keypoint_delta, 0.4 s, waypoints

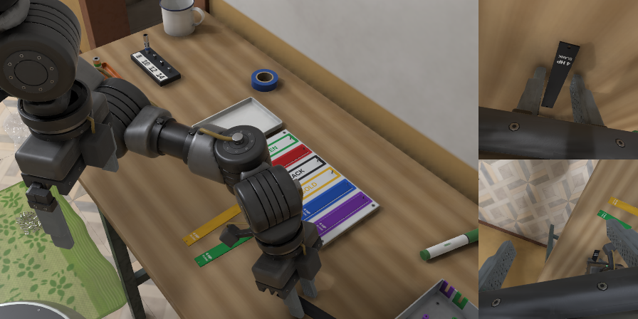R -182 472 395, 0 100 0, 26 0 97, 110. L 95 729 405, 29 94 -19, 57 0 82, 31. Camera 746, 0 72 70, 100 0 0

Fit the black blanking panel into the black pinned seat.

R499500500 L500504501482500473516500524
